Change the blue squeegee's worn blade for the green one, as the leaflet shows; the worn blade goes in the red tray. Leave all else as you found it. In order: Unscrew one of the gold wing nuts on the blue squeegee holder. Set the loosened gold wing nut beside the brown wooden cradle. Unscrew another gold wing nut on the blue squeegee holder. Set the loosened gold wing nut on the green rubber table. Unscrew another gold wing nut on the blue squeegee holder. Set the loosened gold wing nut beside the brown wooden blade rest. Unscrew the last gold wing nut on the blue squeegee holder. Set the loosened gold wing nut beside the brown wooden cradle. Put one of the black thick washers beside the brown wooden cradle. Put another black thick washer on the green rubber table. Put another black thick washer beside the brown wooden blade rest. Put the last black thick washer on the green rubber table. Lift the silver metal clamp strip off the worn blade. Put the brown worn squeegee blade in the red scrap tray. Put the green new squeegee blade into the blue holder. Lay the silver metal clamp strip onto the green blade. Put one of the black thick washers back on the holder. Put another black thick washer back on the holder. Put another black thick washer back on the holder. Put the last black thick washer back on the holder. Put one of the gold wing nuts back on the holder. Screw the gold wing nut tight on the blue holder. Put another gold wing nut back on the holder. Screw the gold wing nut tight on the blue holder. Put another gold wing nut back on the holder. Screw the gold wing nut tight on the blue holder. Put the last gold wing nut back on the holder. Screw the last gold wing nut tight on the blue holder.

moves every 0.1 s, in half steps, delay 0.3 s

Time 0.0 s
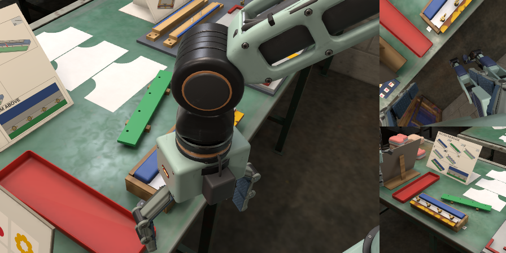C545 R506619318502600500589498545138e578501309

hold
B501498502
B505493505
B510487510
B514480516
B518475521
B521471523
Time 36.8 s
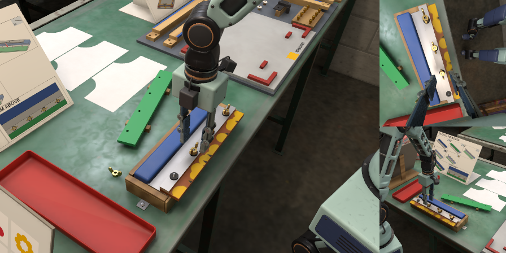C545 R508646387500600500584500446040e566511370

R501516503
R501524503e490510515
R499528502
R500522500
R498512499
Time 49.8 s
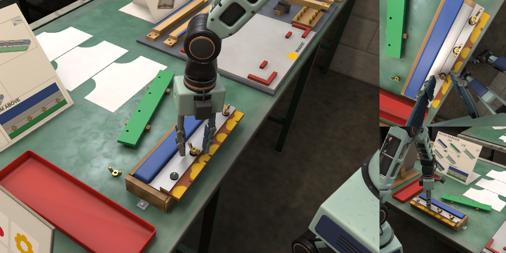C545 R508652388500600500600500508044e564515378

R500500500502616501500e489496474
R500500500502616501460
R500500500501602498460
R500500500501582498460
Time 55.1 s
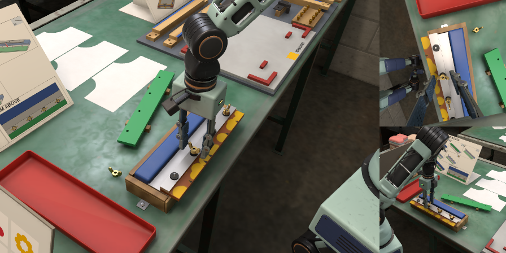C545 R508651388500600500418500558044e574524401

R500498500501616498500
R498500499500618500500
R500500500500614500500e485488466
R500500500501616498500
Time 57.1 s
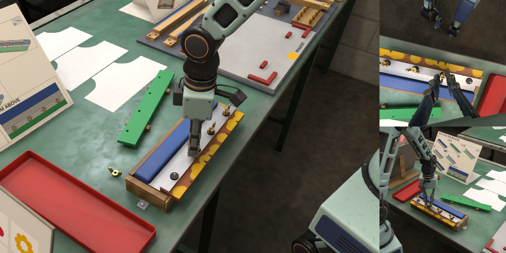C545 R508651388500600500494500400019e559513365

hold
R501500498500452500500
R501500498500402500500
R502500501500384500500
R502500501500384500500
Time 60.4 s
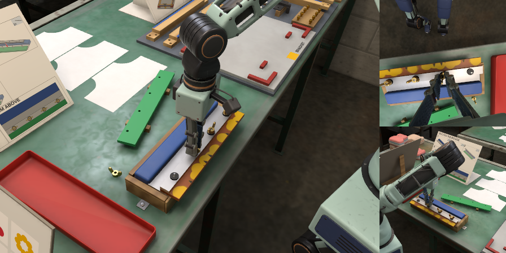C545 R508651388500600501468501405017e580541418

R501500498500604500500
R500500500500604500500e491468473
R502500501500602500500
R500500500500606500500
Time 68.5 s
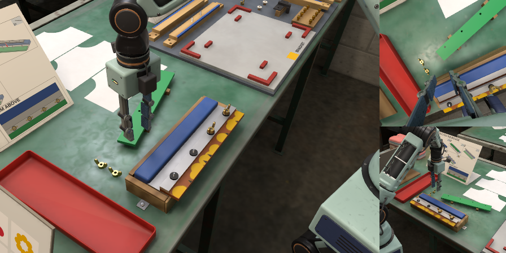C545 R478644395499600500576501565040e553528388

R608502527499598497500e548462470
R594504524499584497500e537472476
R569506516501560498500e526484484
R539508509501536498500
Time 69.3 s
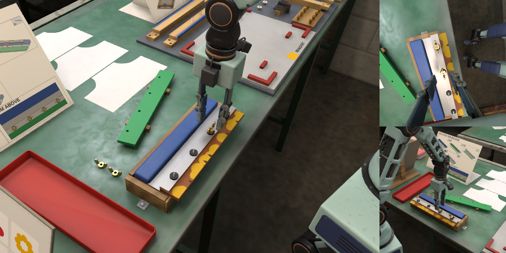C545 R519645405499600500585501447040e573511378

hold
R500508500498498499500
R500516500
R499524502
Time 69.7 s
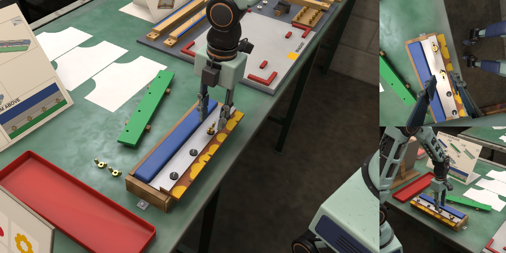C545 R520646406500600500584501446040e573511378

R500528500
R500522500
R500514500
hold
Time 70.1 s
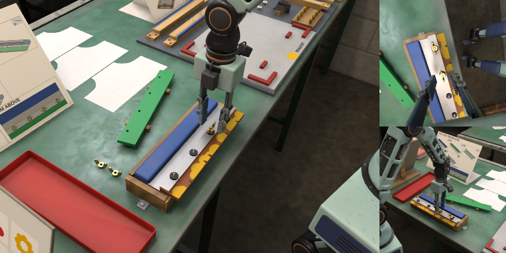C545 R520649406500600499585500447040e571513380

hold
R500500500500500500460
hold
hold
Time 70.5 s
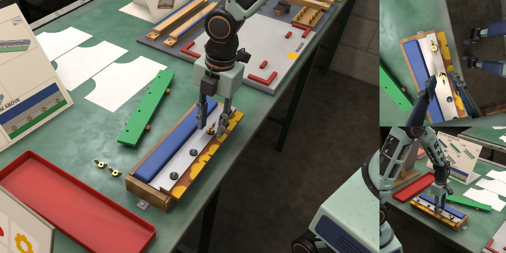C545 R520652406500600500585500447040e569514381

hold
hold
hold
hold
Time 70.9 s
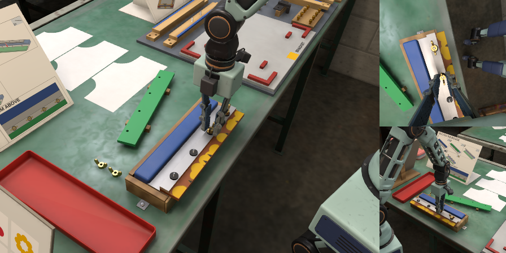C545 R520652406500600500585500447020e569514381

hold
R500500500500452500500
R501500498500402500500
R502500501500384500500
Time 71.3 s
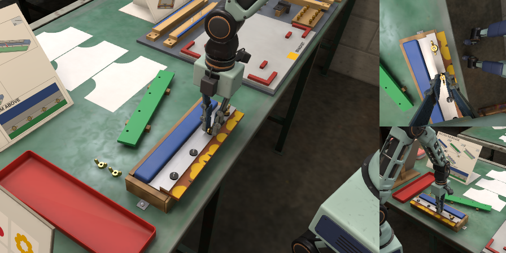C545 R520652406500600499585500447015e569514382

R502500501500386500500
R502498501497386501500e525510535
R502498501497384501500
R502498501497382501500
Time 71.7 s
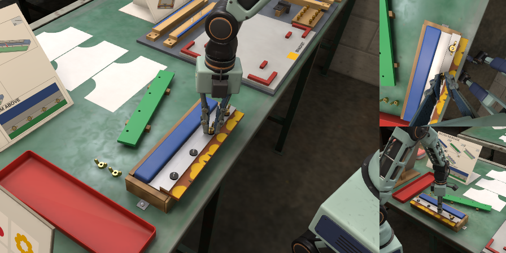C545 R519652406500600500599500513014e572515385

R500498500499386502500e525514535
R500498500499386502500
R500498500499384502500
R500498500497384501500
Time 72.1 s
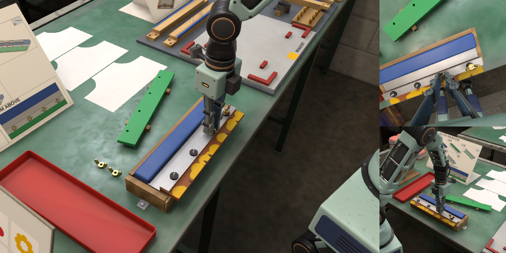C545 R520652406501600500553500585014e576517392

R500498500497386501500e529524541
R500498500497384501500
R500498500499384502500
R500498500499386502500e528530539
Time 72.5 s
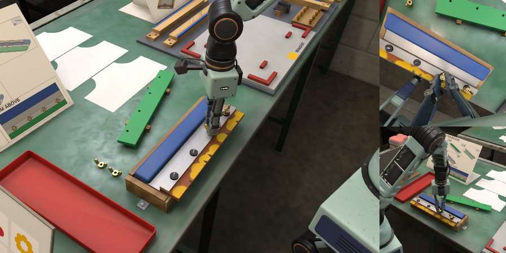C545 R520652406501600500468500595014e582520399

R500498500499384502500
R502498501497386501500
R502498501497384501500
R502498501499384502500e524540537
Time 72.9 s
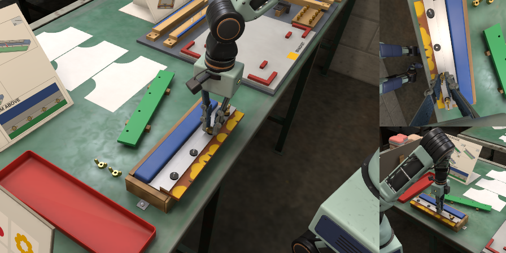C545 R520652406501600500407500536014e587527408

R500498500499384502500
R502498501499386502500
R502498501499392502530
R502498501500438500500e512524518
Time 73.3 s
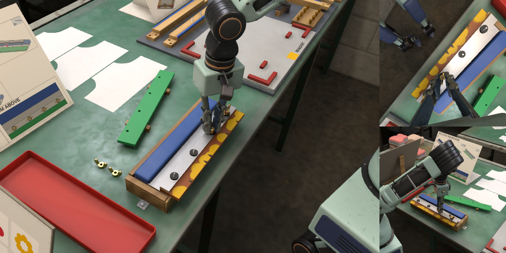C545 R520652406500600500413500451014e592534416

R502498501498492499500
R499500497498552499500
R499500497500596500500
R500500500502614501500
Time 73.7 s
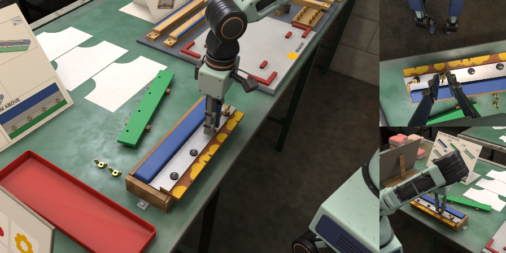C545 R520652406501600500455501411029e596541421

R500500500501618498500e482464469
R500500500501616498500
R500500500501616498500
R501500498500616500500e479468466
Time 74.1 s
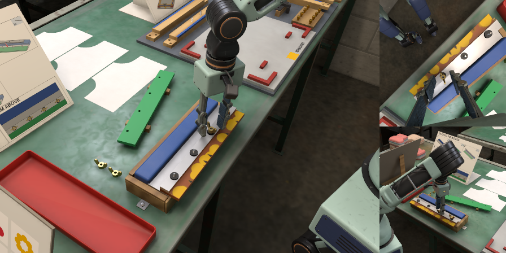C545 R520652406500600500408500461044e593535417

R500500500500616500500
R500500500501614498500
R498500499501616498500
R500500500503618499500e478476463
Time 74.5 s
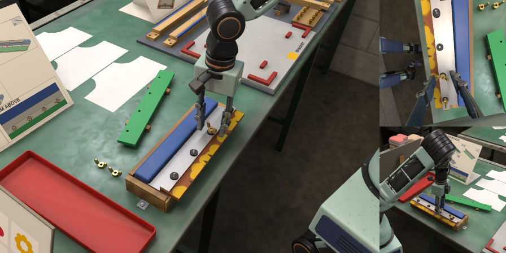C545 R520652406500600499412501547044e588527409

R502500501503616499500
R500500500500616500500
R498498499500616500500
R500500500501616498500
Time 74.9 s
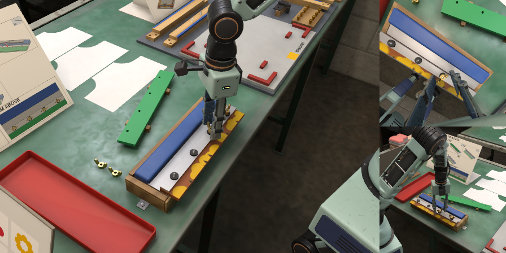C545 R520652406501600500481500598044e583521401

R500500500501616498500
R500500500501618498500e481488471
R500500500501614498500
R500500500502616501500
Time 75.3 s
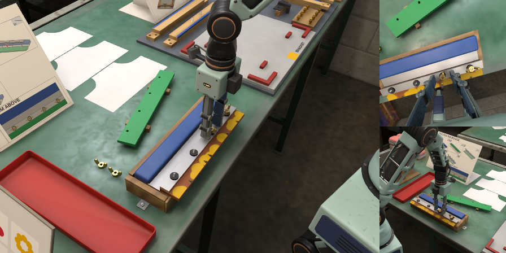C545 R520652406501600500565500576044e577517393

R500500500502614501500
R502500501501618498500
R500500500501618498500e482496476
R498500499501616498500
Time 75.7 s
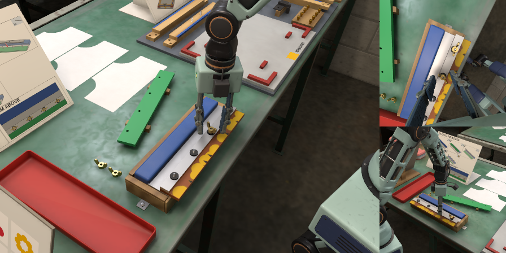C545 R520652406500600500600500499044e573515386

R500500500500616500500
R500500500501618498500
R501500498501616498460
R500500500503602499460
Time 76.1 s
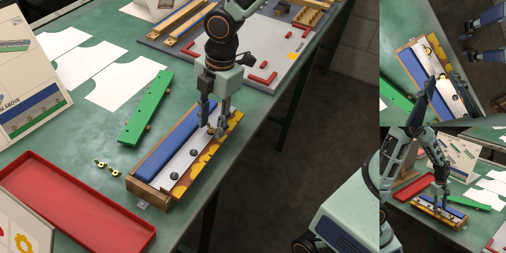C545 R520652406500600499562499422044e568514380

R500500500503582499460
R500500500500550500466
hold
hold
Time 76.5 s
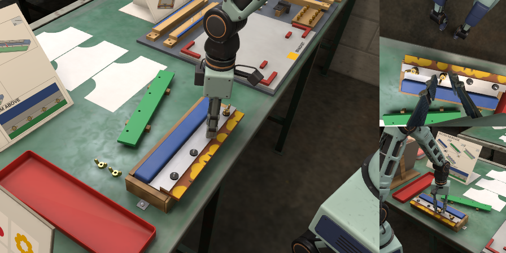C545 R520652406500600500485500401028e564514374

hold
hold
R500500500500452500500e511500515
R500498500500402500500
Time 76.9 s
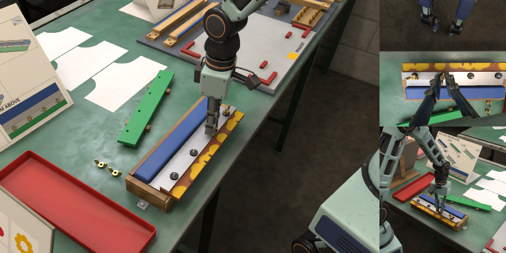C545 R520652406500600499471500404014e563514372

R502498501500386500500
R502498501499388502500
R502498501499384502500
R500498500497386501500e522502532
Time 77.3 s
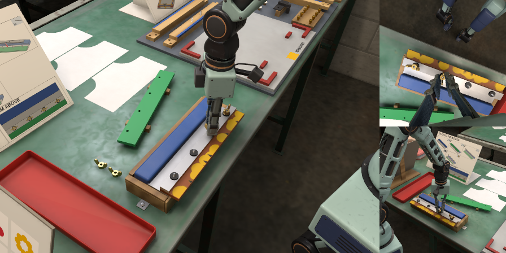C545 R520652406501600500518500402014e565514375

R500498500498384499500
R500498500499386502500
R502498501497386501500
R500498500497384501500e525510535
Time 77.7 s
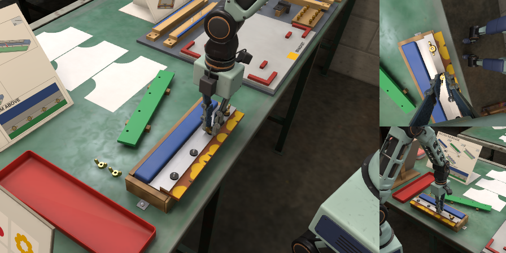C545 R520652406501600500587500451014e569514381

R500498500499384502500
R500498500499386502500
R500498500497386501500
R500498500497386501500e526516538
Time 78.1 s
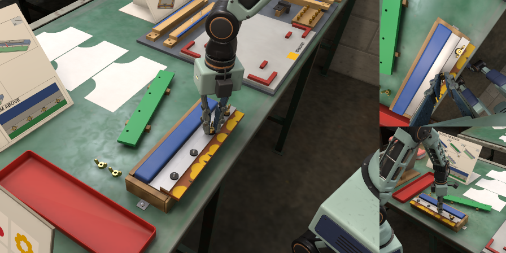C545 R520652406501600500593499536014e573515387

R500498500499386502500
R500498500499384502500
R500498500497384501500e527522541
R500498500497386501500
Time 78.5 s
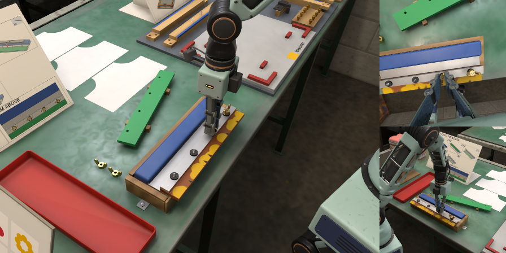C545 R520652406501600500533500595014e578518394

R500498500497384501500
R500498500499386502500e529528541
R500498500499386502500
R500498500497384501500
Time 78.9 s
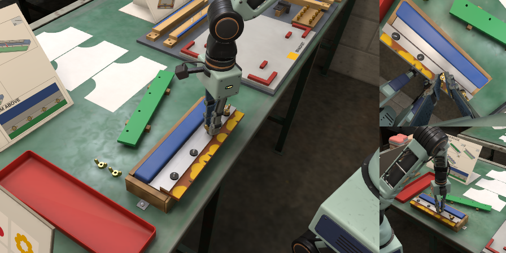C545 R520652406501600500447500585014e583522402

R500498500497384501500
R502498501499384502500e527538536
R502498501499386502500
R502498501497384501500
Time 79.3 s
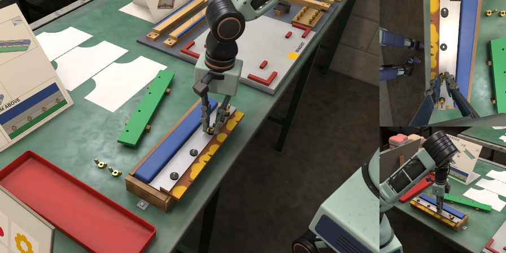C545 R520652406501600500401501514014e589528410

R502498501497384501500
R502498501499394502530e519540529
R502498501499436502500
R502498501500490500500
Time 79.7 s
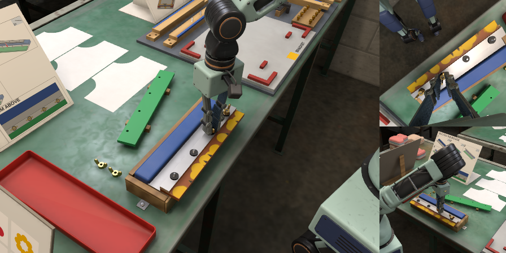C545 R520652406501600500425500433014e593536418

R499500497500552500500
R499500497500596500500
R500500500500616500500
R500500500501616498500e481466471
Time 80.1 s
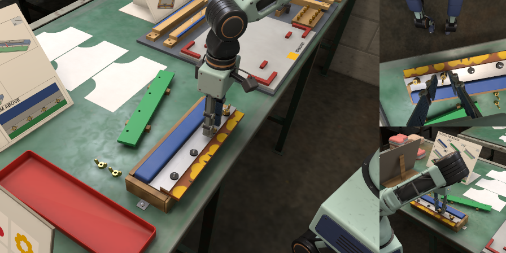C545 R520652406500600500449500414041e596541422

R500500500501618498500
R500500500500618500500
R498500499500618500500
R500500500501614498500e477470465
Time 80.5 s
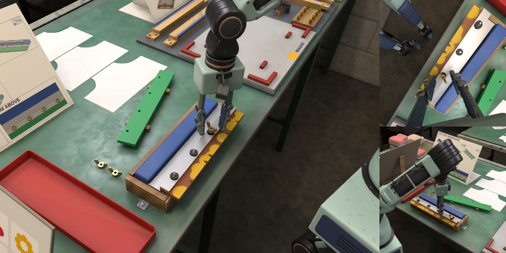C545 R520652406501600500402501482044e592533415

R500500500501614498500
R500500500500614500500
R500498500500618500500e478474463
R500498500501616498500
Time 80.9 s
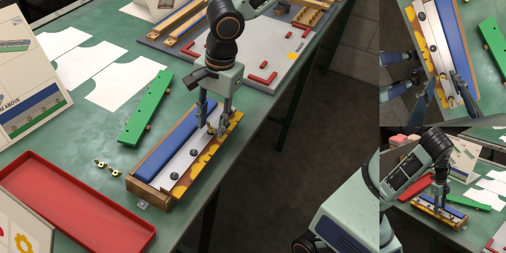C545 R520652406501600500424501565044e587526407

R500500500501618498500
R500500500501616498500e477484465
R500500500501618498500
R500500500501614498500
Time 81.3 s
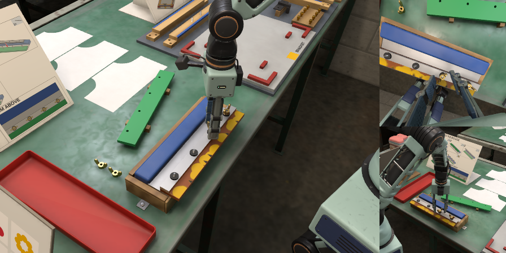C545 R520652406500600500503500600044e582520399

R500500500503616499500
R501500498503616499500e481490471
R500500500500616500500
R500500500500616500500
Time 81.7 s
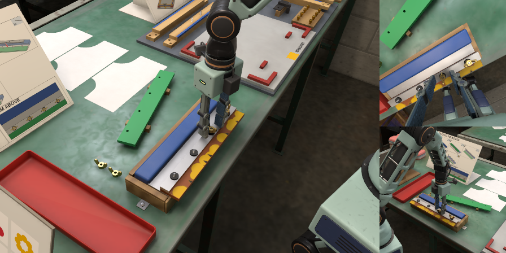C545 R520652406501600499580500560044e576517391

R500500500501618498500
R501500498501618498500
R500500500503616499500
R500500500503616499500
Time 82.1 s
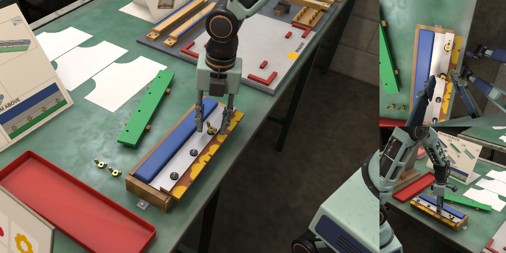C545 R520652406500600499597500476044e572515385

R500500500501614498500e485498479
R500500500500616500460
R500500500500602500460
R500500500501586498460
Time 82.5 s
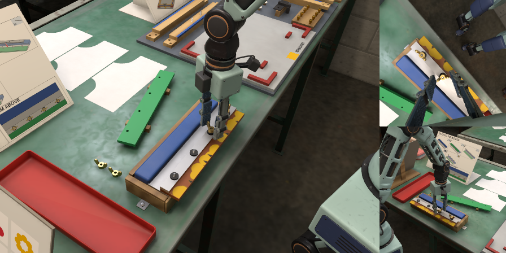C545 R520652406500600500543500410044e567514378

R500500500501550498468
hold
R500500500500502500500
hold
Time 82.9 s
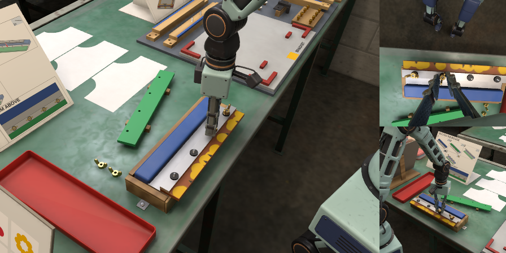C545 R520652406501600499474500404015e564513373

R500498500500492500500
R500498500500450500500
R500498500499408502500
R500498500499388502500e521500530
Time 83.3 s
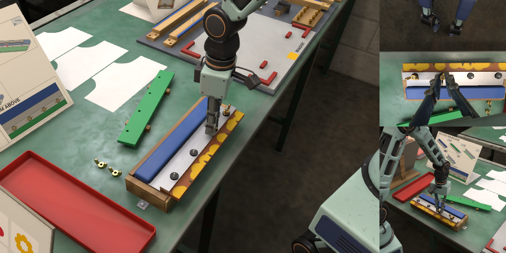C545 R520652406501600500472500404014e563514373

R500498500499384502500
R500498500499386502500
R500498500497388501500
R500498500497386501500
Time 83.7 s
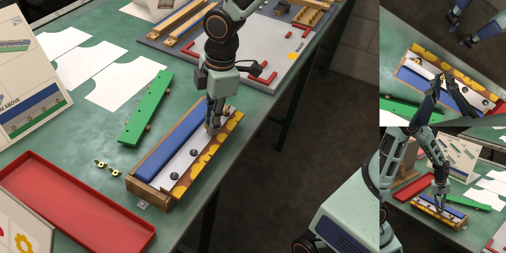C545 R520652406501600500540500408014e566513376

R500498500497386501500e524506533
R500498500499384502500
R500498500497386501500
R500498500497384501500
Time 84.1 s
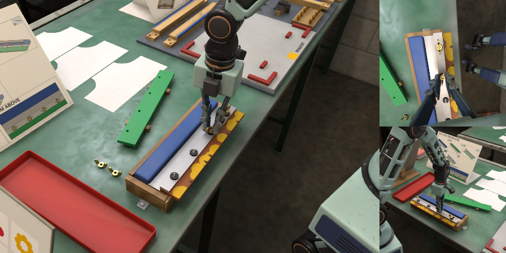C545 R520652406501600500596499471014e570514382

R500498500497386501500e525512534
R500498500499386502500
R500498500499384502500
R502498501497386501500e528516539
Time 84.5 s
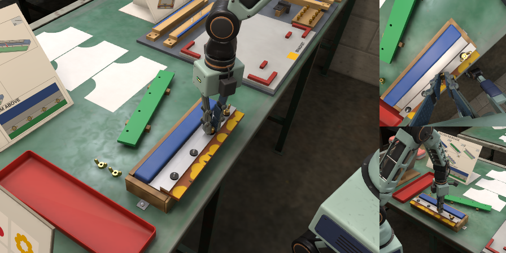C545 R520652406501600500584499555014e574516389

R502498501497384501500
R502498501497386501500
R502498501499384502500e527524541
R502498501499384502500
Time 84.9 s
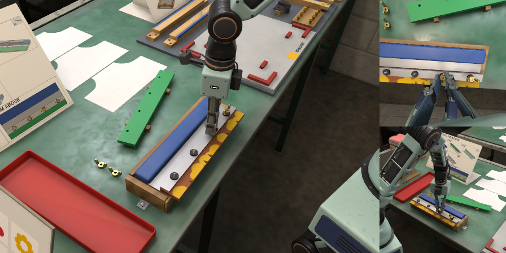C545 R520652406501600500522500598014e580519396

R502498501497386501500
R502498501500386500500
R502498501500386500500e526534538
R501498503499384502500
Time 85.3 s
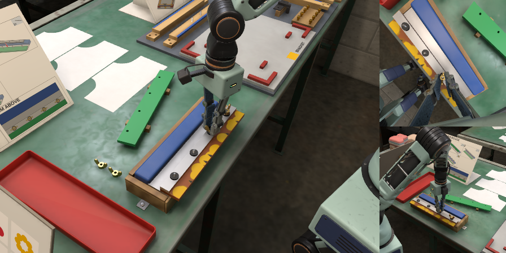C545 R520652406500600500430500571014e585523404

R501498503497384501500
R501498503500384500500
R499498502499386502500e522538532
R499498502499386502500
